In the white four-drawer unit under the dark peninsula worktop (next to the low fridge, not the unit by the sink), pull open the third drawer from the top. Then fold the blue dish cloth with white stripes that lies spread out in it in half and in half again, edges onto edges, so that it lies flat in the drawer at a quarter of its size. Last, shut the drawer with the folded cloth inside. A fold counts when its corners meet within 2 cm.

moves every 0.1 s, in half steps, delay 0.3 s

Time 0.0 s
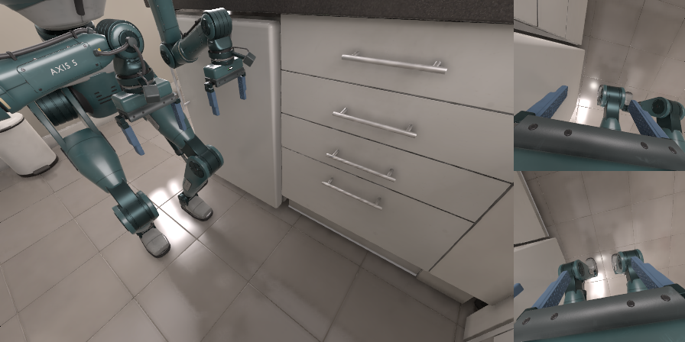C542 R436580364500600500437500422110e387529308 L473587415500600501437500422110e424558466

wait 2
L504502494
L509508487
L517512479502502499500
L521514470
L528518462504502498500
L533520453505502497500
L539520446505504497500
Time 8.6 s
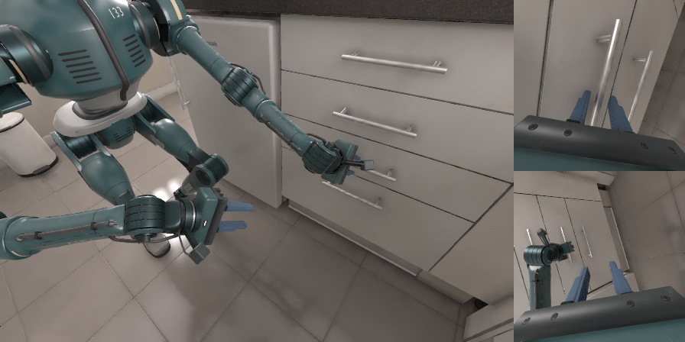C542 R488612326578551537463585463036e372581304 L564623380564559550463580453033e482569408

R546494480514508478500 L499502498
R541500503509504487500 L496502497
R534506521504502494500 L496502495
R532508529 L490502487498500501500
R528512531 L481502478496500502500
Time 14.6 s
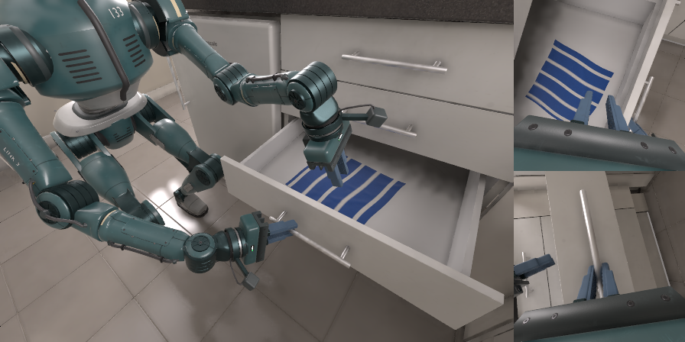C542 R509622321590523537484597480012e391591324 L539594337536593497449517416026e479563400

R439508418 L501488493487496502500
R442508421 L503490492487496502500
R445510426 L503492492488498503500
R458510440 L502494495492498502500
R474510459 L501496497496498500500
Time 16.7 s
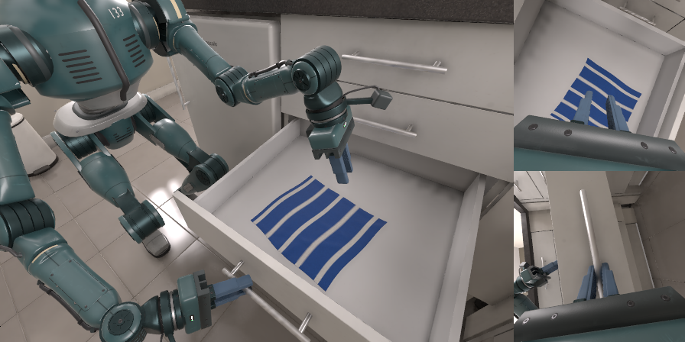C542 R486622294590522537484597480012e377589314 L539589334533593482452501412026e479565401

hold
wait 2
R499498498
R496494497
R490478494500498500500 L499500498498502501500
R486460489498498501493 L496500497
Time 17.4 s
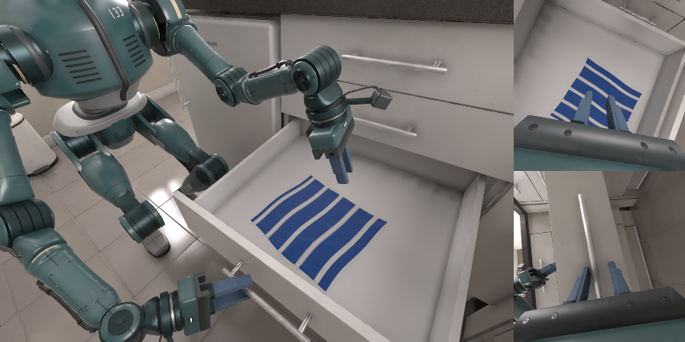C542 R486623293591524535483596479033e377590314 L539590334533593482452501412026e479565401

R487438491494496505500 L491502495497506499500
R490422498489494510500 L484502490495512498500
R496380506484492508500 L477496484492518497500
R501348517481490507500 L472492482491522495500
R499490503503500496500 L503490512502494499500
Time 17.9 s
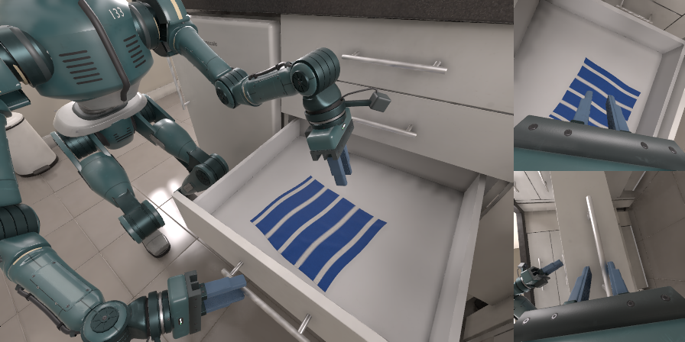C542 R483618291588534535475593473034e370587309 L538591333532592479447499415026e479567402

R499488503503500496500
R500484504505500496506 L509496509
R502484504
hold
R500492500503498496500
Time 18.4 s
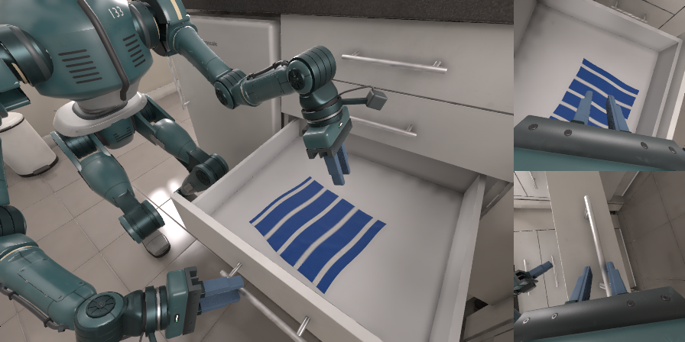C542 R482618291586539533471590469031e369585307 L537590333532592478446499416026e478567402

R497492499
R493490494
R485490487
R482488484
R483478484499500503500 L499500498
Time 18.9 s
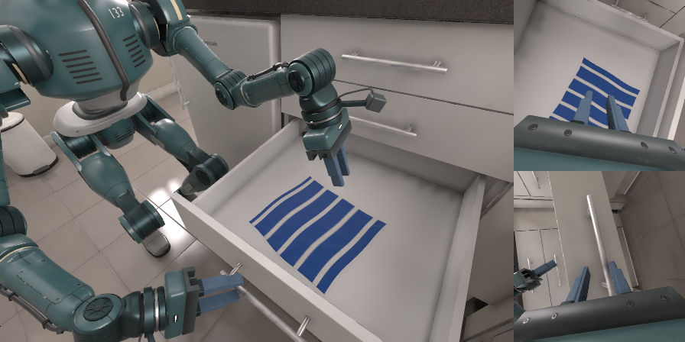C542 R481616290587537534473591470034e369585307 L537590333532592478446499416026e478568402

R490454494495498504491 L494498496498502501500
R498436510488496508500 L486498493497506499500
R505426529484496512500 L478498491495510498500
R509422547479494517500 L472498487495512498500
R511422557475492518500 L471496485495514498500
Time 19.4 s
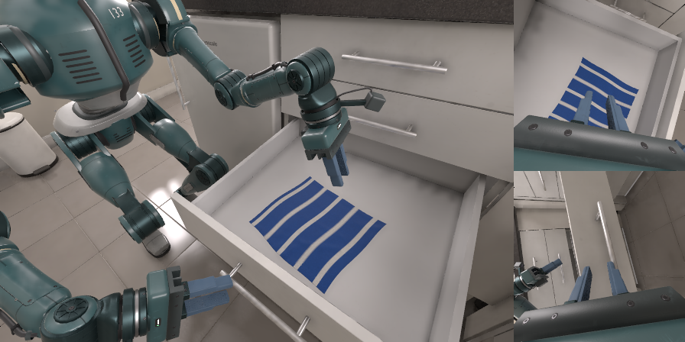C542 R478606288585541533471589465025e365581303 L536590332532592476445498417026e478568402

R512426554475492518500 L471498485495514498500
R510438544479494517500 L474498488495512498500
R507454532485496511500 L482498491497508499500
R503472521493496508500 L490498494498506501500
R502490510497498504500
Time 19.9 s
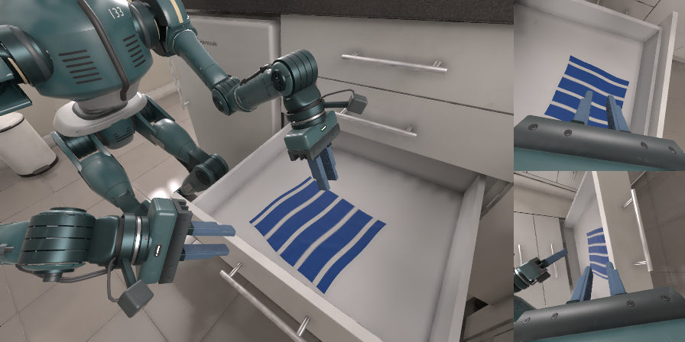C542 R481587301575560527460574446025e368569294 L528589329531590468435495424026e475573403

hold
R500500500
hold
R499504498e498500496 L500504500e500506500
R500516500e498512496 L500516500e500518500
R500528500e499526498 L500528500e500530500
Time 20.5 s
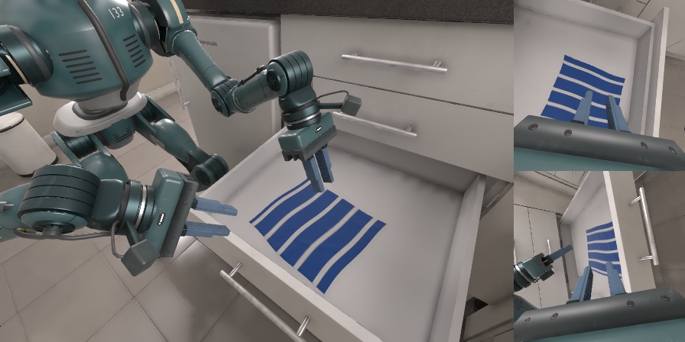C542 R482583304573564526459571443025e370567294 L527589328529589466433494426026e474574403

R500532500e500534500 L500532500e500534500
R502526499e500528500 L500526500e500528500
hold
R500502500
hold
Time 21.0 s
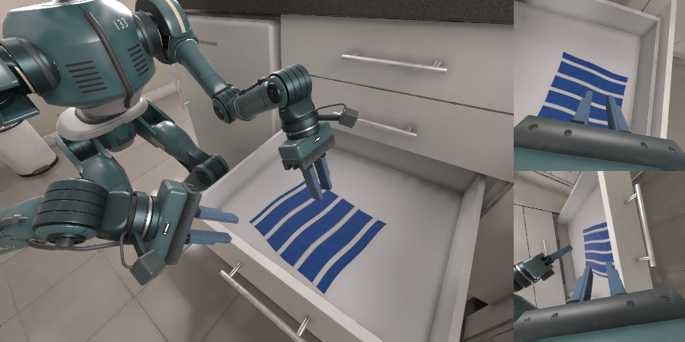C542 R482590304573563526459571443025e370573293 L527596328529589466433494426026e474581403

hold
hold
R500506513497498504500 L495504498499502498500
R502514532492498506500 L487508495497506499500
R504524560484496512500 L478514491496510497500
R506532582477494517500 L471520485495514498500
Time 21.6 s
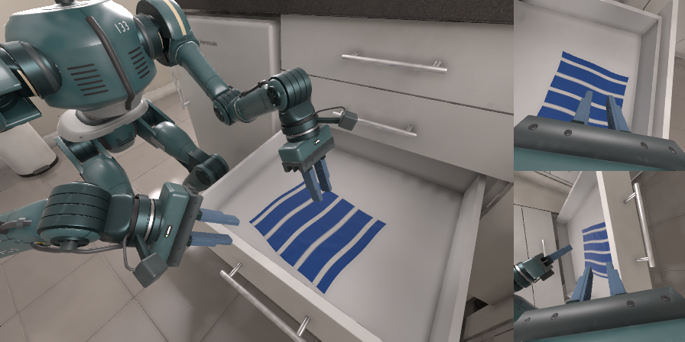C542 R482590304573564526458571443025e370573293 L527596328530589466433494426026e474581403

R506538592475492521500 L466524481495516498500
R506540588473492522500 L466526476492518497500
R509544571471492523500 L477530465491522495500
R512546549471492523500 L488536452489524496500
R516548528471492523500 L498542439489528496500
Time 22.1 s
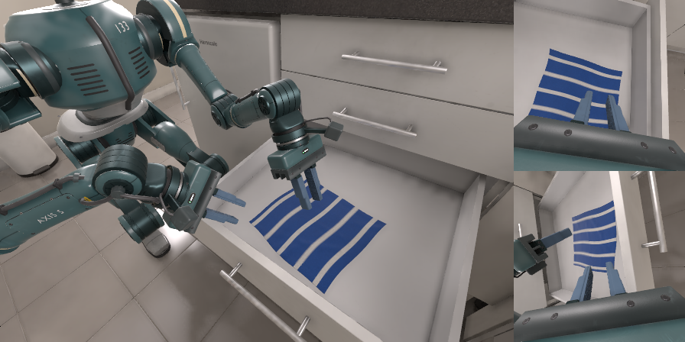C542 R483598323561577517453553429025e382573296 L520600324527587459425493434026e470587405

R517550516471490523500 L503544432489530496500
R518548509471490523500 L508542432488528497500
R516544506475492521500 L508540438488526497500
R512532506480494514500 L506530453492520497500
R506520504486496509500 L502518468495512498500
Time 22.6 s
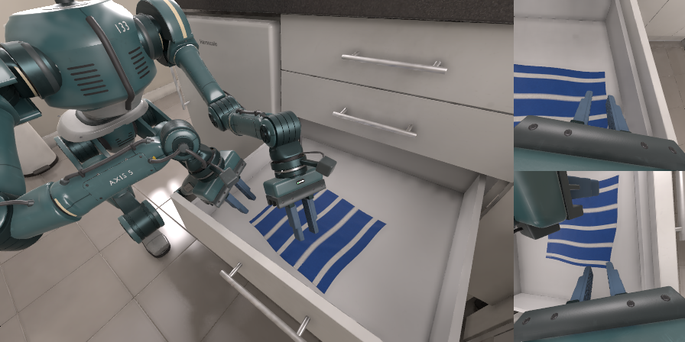C542 R487611333542591498451521415025e399571304 L518611309518582446411490456026e470583401

R503508501 L504506485496506497500
hold
hold
L500500500
R500502500
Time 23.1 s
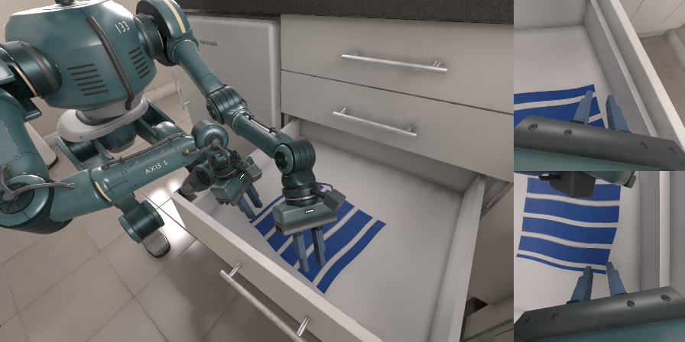C542 R490617334533593487454504412025e405570308 L519617300512578439406490469026e471576397

R502508499501500502500 L498508501502500499500
R504516498 L498518501505500497500
R504528498499500503500 L496528502510500493500
R505536496 L497534504513500490500
R505538496499500503500 L499538503513500490500
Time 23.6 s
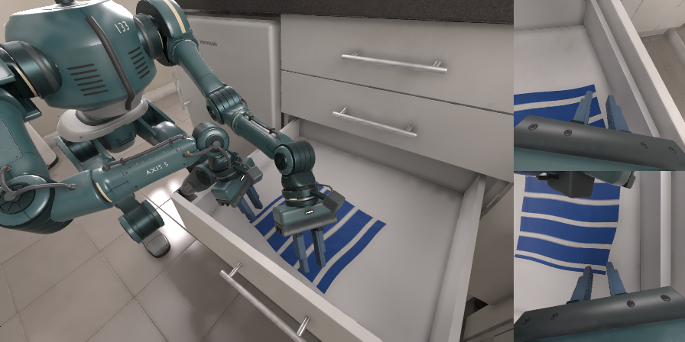C542 R490619334533594488453504412025e405571309 L519619300513579440405492469026e471576396

R505536496 L502536499509500491500
R505528497 L500528496506500495500
R505520497 L501518493
R504514498 L502514495
R501514497 L500512500
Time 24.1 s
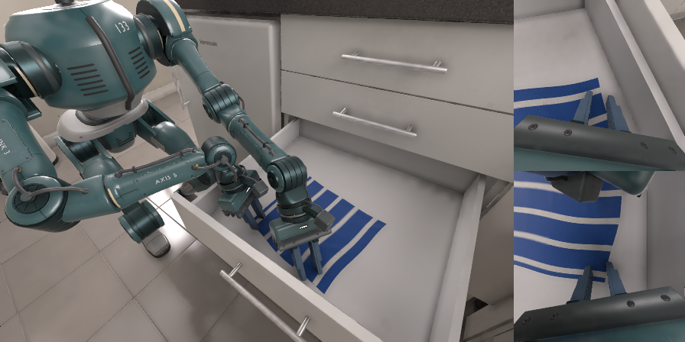C542 R491628333531594487453503412025e405574312 L519628300519583448405502468026e470572393

R499512498
R497510499 L498510505
hold
L499512503
hold
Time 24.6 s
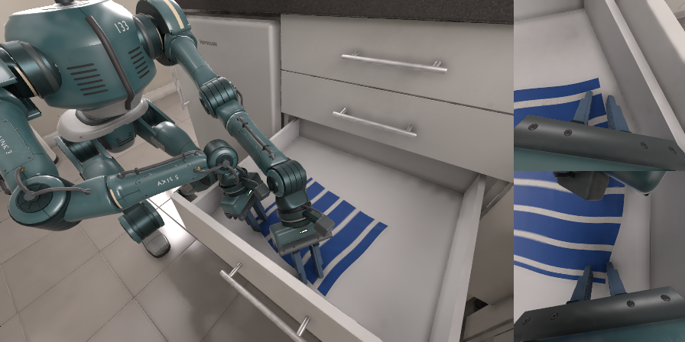C542 R492629333532594487454503411025e406574312 L519628299520583448405503468026e470569391

hold
hold
R495508498499500503490 L497512504501500502491
R495508498499500503490 L496512502501500502483
R497508499501500502490 L497512504
R499510498501500502492 L497512504502500504493
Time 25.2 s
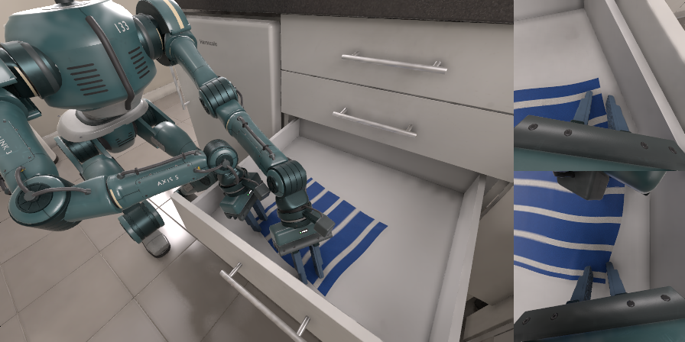C542 R492629333532594487454503411025e406574312 L519628299520583448405503468026e470568391

R499510498499502503492 L498512505
R497510499 L499512507501500502495
R498510501498500501495
R500508500 L501512506
R496500495501498502500 L499504503500498504500
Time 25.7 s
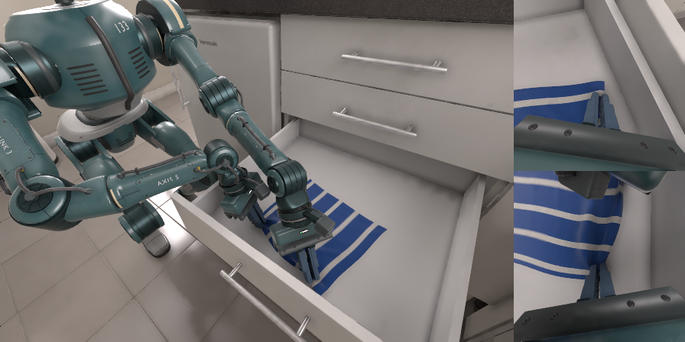C542 R492629333531594487453503412005e406574312 L519628299520583448405503468003e470569391

R493488490501496502500 L497490499499496507500
R489466481502494499500 L494468492493494508500
R486444476501492497500 L492444484487492510500
R484434470501490497500 L491438480485490511500
R482432467501490497500 L491432477484488512500
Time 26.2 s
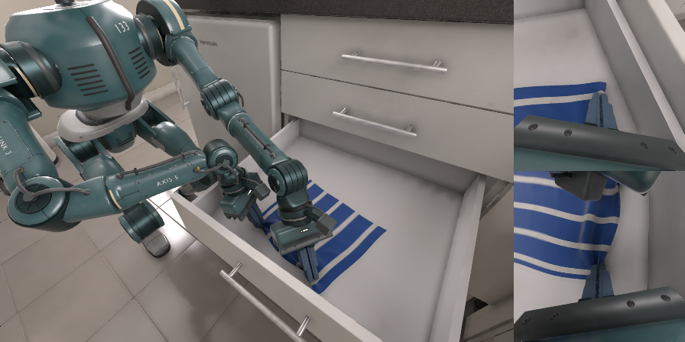C542 R491627332531594488455503411002e404573310 L519626299519583447406500466002e470571392

R480432463503490496500 L488432475482490513500
R479434461505490496500 L489432472482490513500
R480436458506492495500e466470465 L490436469480492514500
R481444460505494496500e468470469 L491442471480492514500
R487472473503496496500 L498472481485494510500
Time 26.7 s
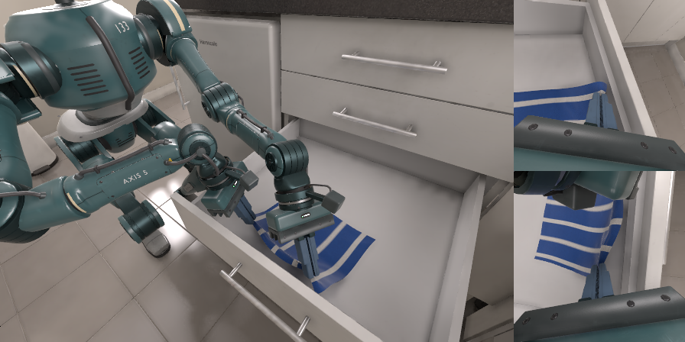C542 R486609323535593492464506407002e397566301 L516609293515576437410484459002e469571392

R497506488500498500500 L504504494488496508500
R510538506495498504500 L513538509
R518558520492500506500 L521556521499500503500
R526558532489500510500 L526558532502502504500
R534548539487500510500 L532550540502502504500
